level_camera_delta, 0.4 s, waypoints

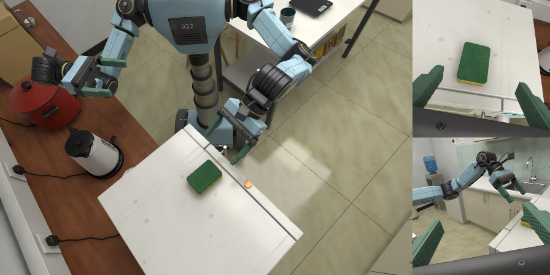R -308 459 435, 99 7 -13, -12 -14 -98, 110. L -18 560 255, -60 66 -44, -63 -5 78, 100. Camera 969, -10 89 45, 99 11 0

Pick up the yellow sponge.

R500500500 L474508473507498483500
